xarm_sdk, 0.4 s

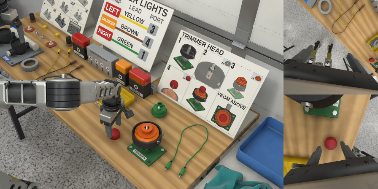R 254 -547 43, 0 0 -100, -99 17 0, 62. L 398 -66 296, 0 0 -100, 0 -100 0, 110. Camera -535 -872 981, 72 19 -67, 26 -97 0
right.set_servo_cartesian([254.1, -547.1, 43.0, 179.9, 0.2, -99.8])
right.set_gripper_position(478)
left.set_servo_cartesian([398.2, -66.2, 296.2, 180.0, 0.0, 0.0])
left.set_gripper_position(850)

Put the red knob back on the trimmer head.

right.set_servo_cartesian([254.0, -547.2, 17.7, 179.9, 0.2, -99.8])
left.set_servo_cartesian([398.2, -66.3, 296.2, 180.0, 0.0, 0.1])
